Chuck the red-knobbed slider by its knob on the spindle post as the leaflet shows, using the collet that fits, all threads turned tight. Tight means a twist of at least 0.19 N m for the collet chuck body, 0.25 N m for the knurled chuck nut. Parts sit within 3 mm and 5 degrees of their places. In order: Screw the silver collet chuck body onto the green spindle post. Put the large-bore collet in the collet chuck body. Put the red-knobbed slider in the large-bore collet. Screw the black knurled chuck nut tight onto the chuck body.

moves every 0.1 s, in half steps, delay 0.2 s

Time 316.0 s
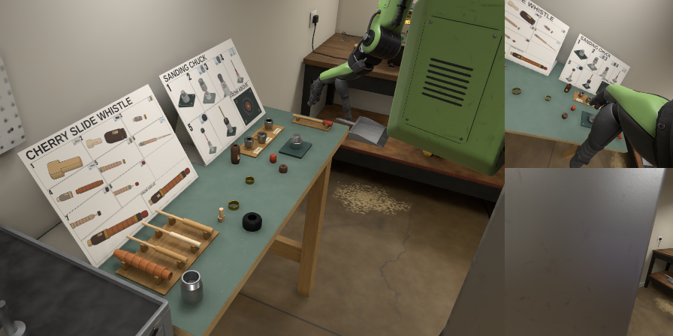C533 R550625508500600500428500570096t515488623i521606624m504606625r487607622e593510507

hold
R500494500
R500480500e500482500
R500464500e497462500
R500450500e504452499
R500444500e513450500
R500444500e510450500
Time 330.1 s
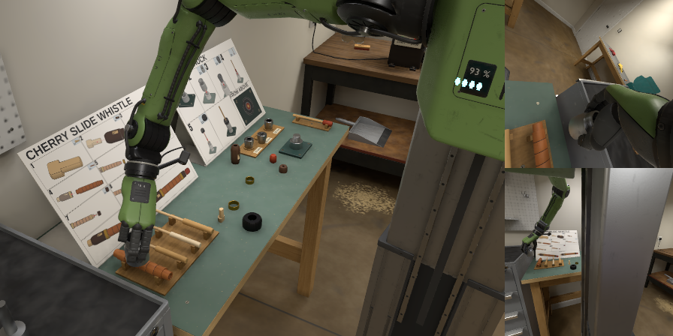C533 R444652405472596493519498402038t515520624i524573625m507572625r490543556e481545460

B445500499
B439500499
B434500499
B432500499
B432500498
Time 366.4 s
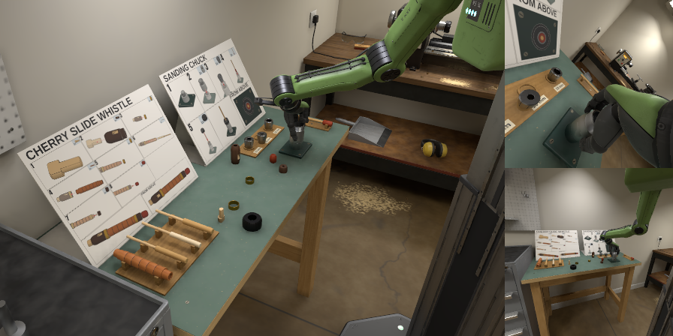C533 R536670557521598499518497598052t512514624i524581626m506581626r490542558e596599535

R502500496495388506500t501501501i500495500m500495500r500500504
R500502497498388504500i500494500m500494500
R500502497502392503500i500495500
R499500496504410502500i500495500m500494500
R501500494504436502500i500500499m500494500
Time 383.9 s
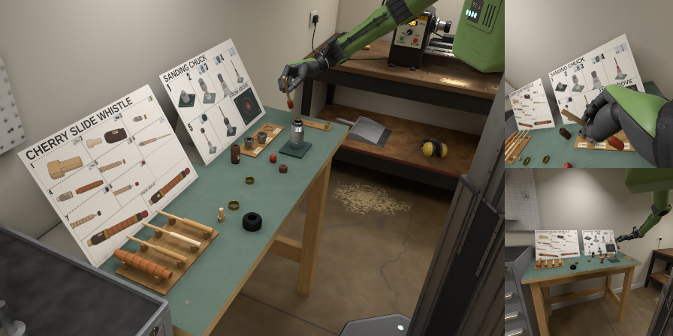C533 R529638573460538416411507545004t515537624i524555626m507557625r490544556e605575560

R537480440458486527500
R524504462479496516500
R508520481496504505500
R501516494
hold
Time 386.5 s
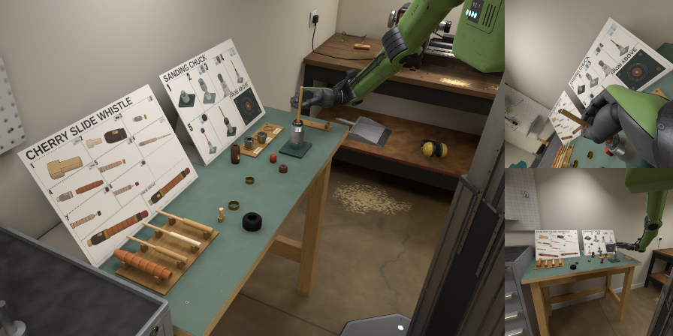C533 R538645558450501414414504550010t515534624i525558626m506559625r490544556e602593544

R500500500r500497507
Rr500499506
R504500505500502500500r500500504
R510496517500502497500r500500503
R524496529505502494500t500494500i500505499m500506500
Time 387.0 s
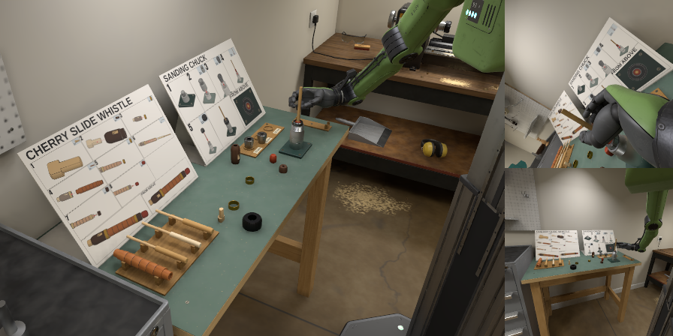C533 R538645558449501414414504550026t515527624i524568626m506567625r490540563e602593544

R550500533516498491500t500486500i500513499m500514500
R571510514524490492500t500485500i500514500m500515500
R579524465530480497500m500510500
R569534425532474503500
R540532417526480505500
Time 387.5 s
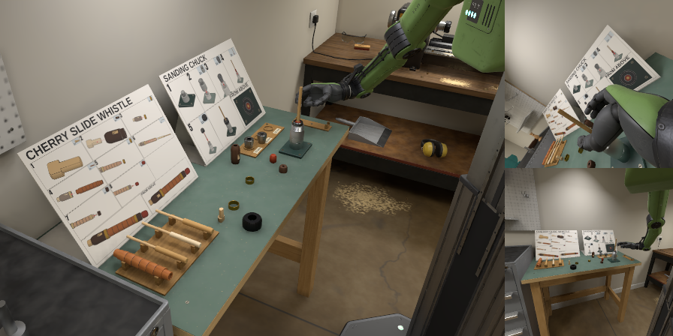C533 R549647563453514413412503548052t515513624i524581625m506581625r490540566e610589548

R513524428519488506500
R499520433515492506500
R496518435514494505500
R483516438514496505500
R473512440512500503500
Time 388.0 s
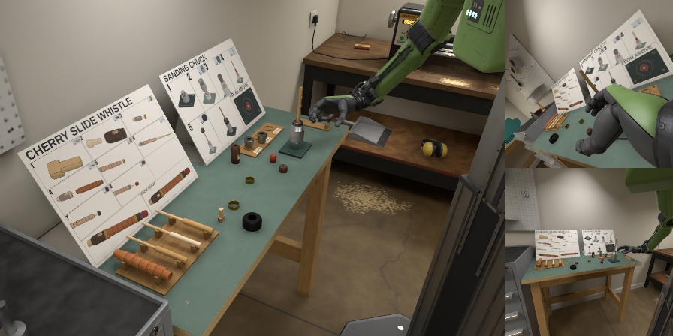C533 R557655543464530412407490535057t515511624i524582626m506583625r490540566e623587548

R466510441512502503500
R459510436514502502500
R435508421518506504500
R413502408521510504500
R399496403522512503500
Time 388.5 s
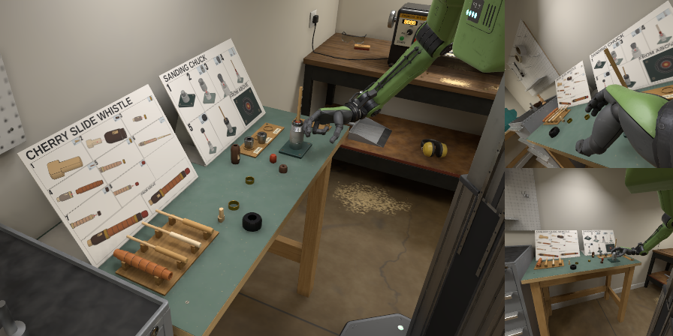C533 R548659527463539416407483533057t515511624i524582626m506583625r490540566e627588545

R398494404524516499500
R399496413529518496500
R404498419531520492500
R413502425531518484500
R425508427532516479500
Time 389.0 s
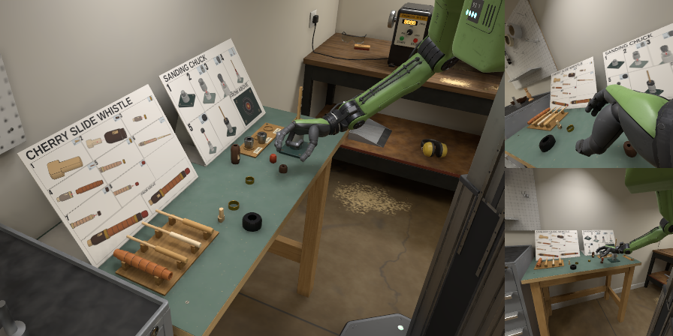C533 R522658504453556432412475540057t515511624i524582626m506583625r490540566e624599532

R435512427531512472500
R444514422529508466500
R457512412526500461500
R469510406522492459500
R482514403517486460500
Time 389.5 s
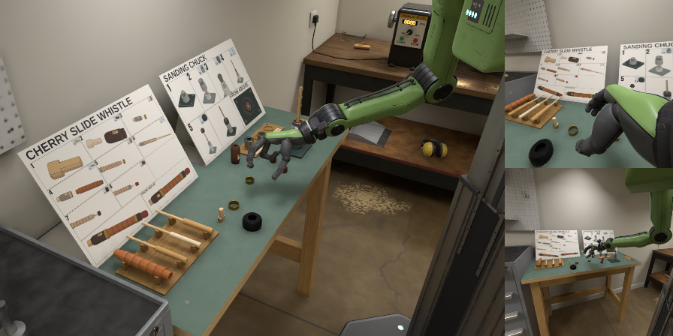C533 R505662484463581456412483544057t515511624i524582626m506583625r490540566e613611509

R491522414512484466500
R499532448504490479500
R502534483501496492500
R503524500
R501508502
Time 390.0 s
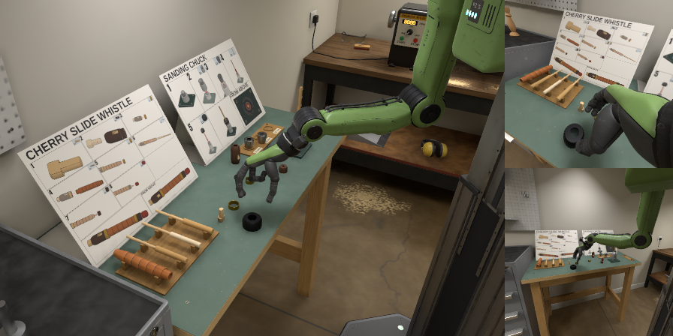C533 R503668466491592463406504534057t515511624i524582626m506583625r490540566e602614492

hold
hold
hold
hold
R498500501
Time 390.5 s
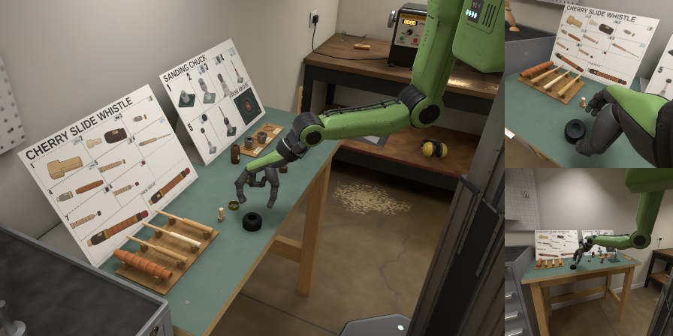C533 R503670466491592463406504534057t515511624i524582626m506583625r490540566e602614492

hold
R497500500
hold
hold
R498512494
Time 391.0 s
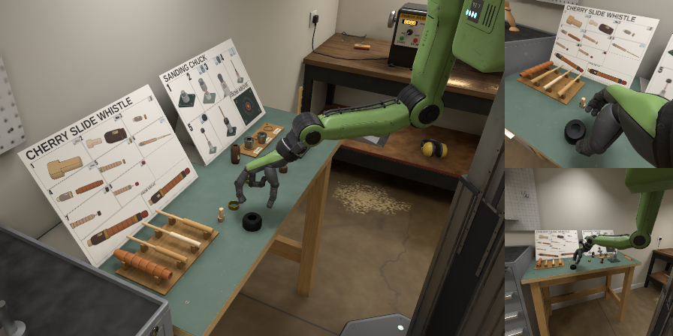C533 R502670466491592463406504534057t515511624i524582626m506583625r490540566e602614492

R496524488499498498500
R494536482
R491542482499498498500t500506500i500496500m500496500
R492540483t500507500i500495500m500495500
R495528486499500498500i500495500m500495500
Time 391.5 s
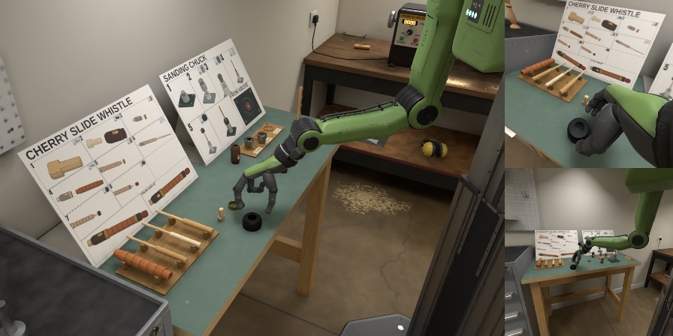C533 R502675463492592462406505533057t515511624i524582626m506583625r490540566e599614489

R498516494t500504500i500495500m500495500
R499504498t500499500i500494500m500495500
Ri500498500m500499500
R501502502500500500500t501511499i499495499m500496499r500500499
Rt502523496i499492498m500492497r500500497
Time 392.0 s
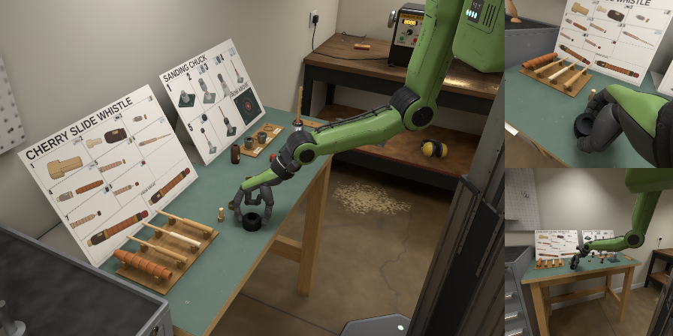C533 R500680461493592461406506533047t515514624i524575626m506576626r490540566e596614488

Rt502531493i499487497m499488496
R500500500m499488496r500500497
Rt502529492i498485497m499486496r500500497
R500498500
R498484501r500501497
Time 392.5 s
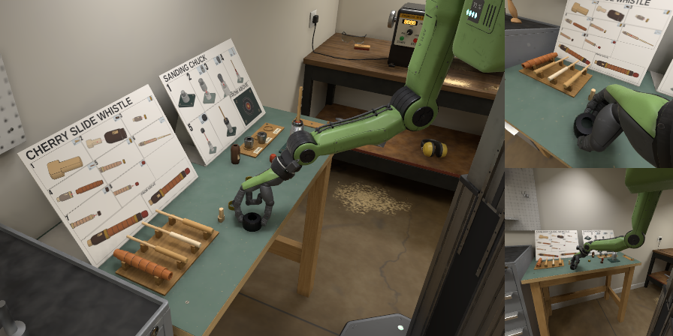C533 R501681461493592461406506533043t515518624i524575625m506575625r490540562e597614488

R497466502500500503500
R494442519501502512500i499484497r500501497
R498430544501504522500
R504428575502504536500
R508432597503500550500r500501498
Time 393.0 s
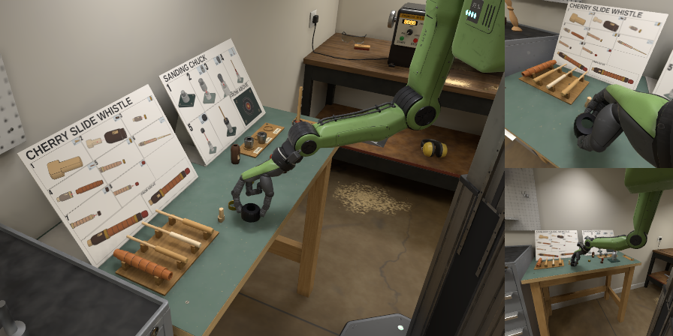C533 R500670465485591462406499534042t515518624i524575625m506575625r490542558e601614492

R517434600500492557500
R525428594498484557500
R536424588500474553500
R541422587505464546500
R542424589510454537500
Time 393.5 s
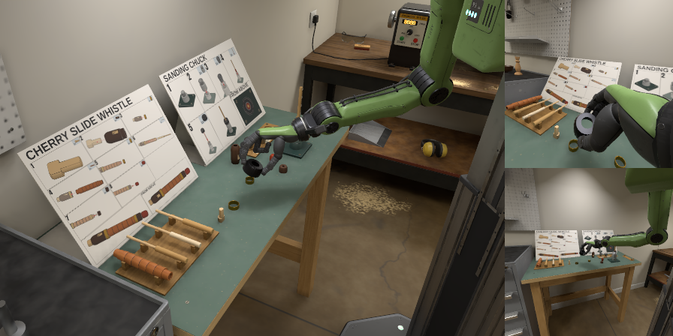C533 R503651490449575458414456525042t515518624i524575625m506575625r490542556e617606521

R537426592514448529500
R529430596522444519500
R524434595524442509500
R527440595527442500500
R533446598529442488500
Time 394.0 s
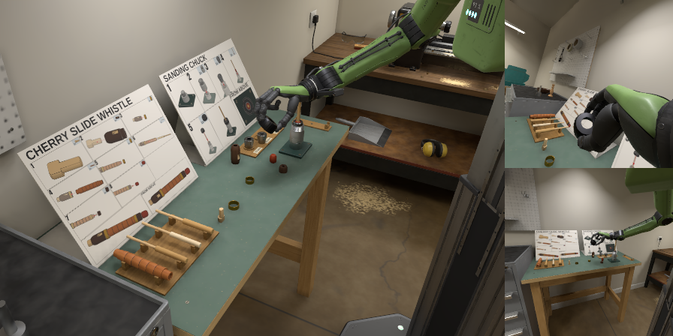C533 R513633513457572445425438478042t515518624i524575625m506575625r490542556e610576558

R543456603526444475500
R551464607525450466500
R556470608523456458500
R558472604523460450500
R551474594525466446500
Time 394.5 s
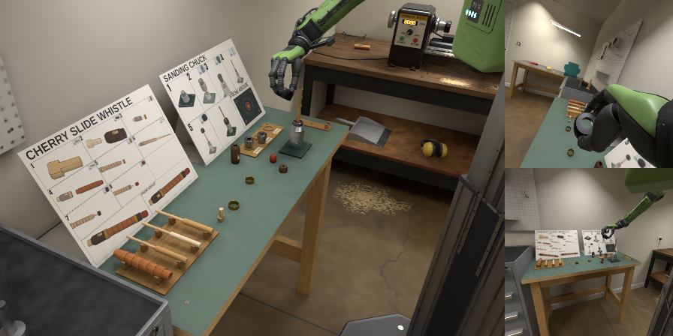C533 R526623540501588452436464432042t515518624i524575625m506575625r490542556e587540571

R538480577527470450500
R519502546523482470500
R508520517516494491500
R504520505510502500500
hold
